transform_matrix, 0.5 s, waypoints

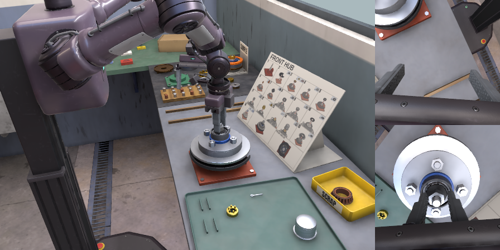R 461 -113 156, 1 0 -100, 65 76 1, 33. L 434 143 188, -18 -30 -94, -84 54 0, 110. Base. Camera 199 -1010 705, 15 85 -50, 98 -21 -7
right matrix: -0.762 0.647 0.006 0.461 0.647 0.762 0.003 -0.113 -0.002 0.006 -1.000 0.156; gripper: 0.033
left matrix: -0.504 -0.844 -0.183 0.434 -0.791 0.536 -0.296 0.143 0.348 -0.004 -0.938 0.188; gripper: 0.110
base: 0.000 0.000 0.000

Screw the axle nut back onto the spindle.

right matrix: -0.785 0.620 -0.001 0.460 0.620 0.785 -0.003 -0.112 -0.001 -0.003 -1.000 0.155; gripper: 0.015
left matrix: -0.500 -0.846 -0.185 0.434 -0.796 0.533 -0.288 0.142 0.342 0.003 -0.940 0.188
base: 0.000 0.000 0.001
